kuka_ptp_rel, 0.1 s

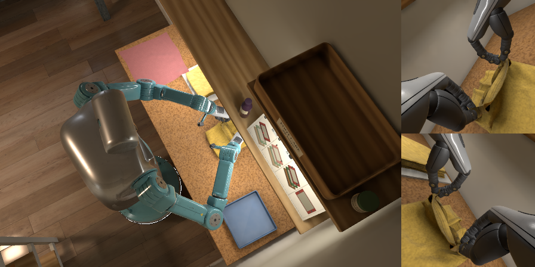R joints 34 44 -35 111 37 -66 23, 516 -224 97, 7 3 -100, 94 32 7, 0, tips 15 43 122, 19 58 125, 4 58 125. L joints 54 0 -58 80 24 -67 26, 537 -91 99, 6 -5 -100, -82 57 -8, 0, tips 15 -43 122, 19 -58 125, 4 -55 124. Torso joints 325. Base. Camera 108 -497 1698, 17 25 -95, 81 -59 -1

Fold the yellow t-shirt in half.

R: PTP_REL {A1 1.52, A2 -1.30, A3 -0.82, A4 -3.34, A5 0.55, A6 0.04, A7 -1.62}
R: GRIP(0.0)
L: PTP_REL {A1 2.27, A2 -1.03, A3 -1.83, A4 -4.97, A5 2.42, A6 2.05, A7 0.02}
